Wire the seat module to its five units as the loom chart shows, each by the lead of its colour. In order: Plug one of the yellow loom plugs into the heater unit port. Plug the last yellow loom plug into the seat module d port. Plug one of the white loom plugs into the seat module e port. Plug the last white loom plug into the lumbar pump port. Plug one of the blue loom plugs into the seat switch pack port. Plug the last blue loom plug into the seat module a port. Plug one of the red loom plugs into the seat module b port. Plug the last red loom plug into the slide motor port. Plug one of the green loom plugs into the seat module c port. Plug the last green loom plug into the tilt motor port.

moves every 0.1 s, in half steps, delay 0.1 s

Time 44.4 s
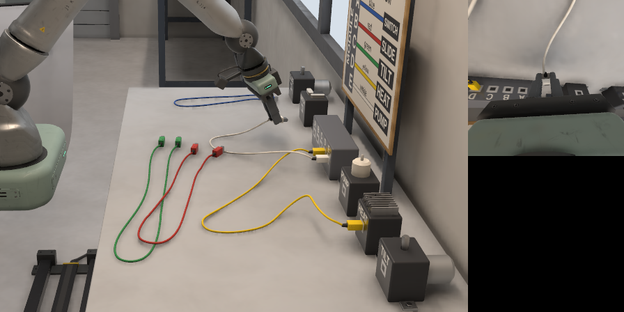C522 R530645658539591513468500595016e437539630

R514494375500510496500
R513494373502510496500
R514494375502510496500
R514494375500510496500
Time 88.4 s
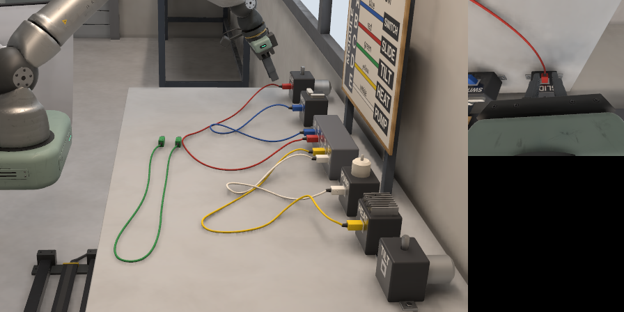C522 R529642741540591510476500597025e434555692

R388500496498432502500
R412500497500446502500
R442500499500464502500
R476500499
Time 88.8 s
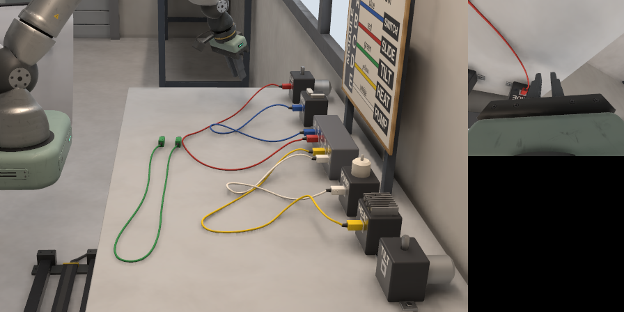C522 R506641741530592527432501574018e428540677

hold
hold
hold
B500497500
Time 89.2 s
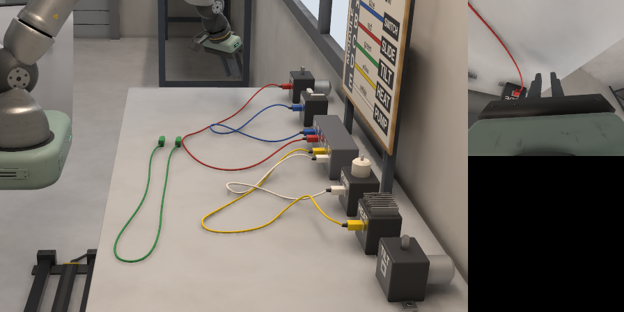C522 R503641741528592529428500569018e427539675

B500490500
B500479500
B500468500
B500459500
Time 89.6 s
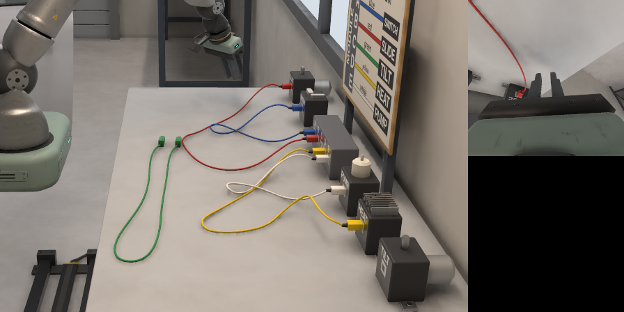C522 R503641737528592528428500569018e428539671

B500451500
B500444500
B500439499
B500436499
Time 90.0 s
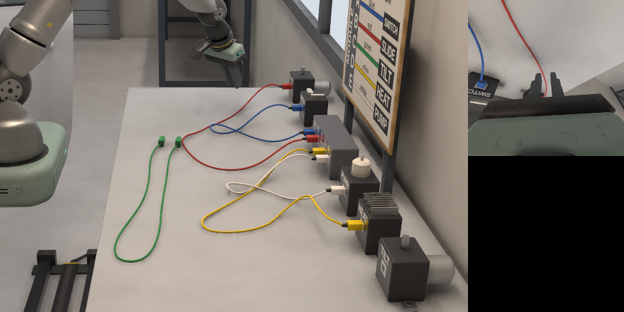C522 R505641716528592529428500569018e429539650

B500434500
B500434500
B500436500
B501440500
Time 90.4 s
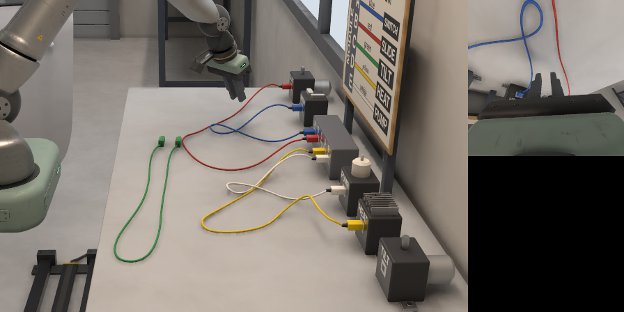C522 R507641687528592529428500569018e432539621

B501446500
B499453500
B499461500
B501470500
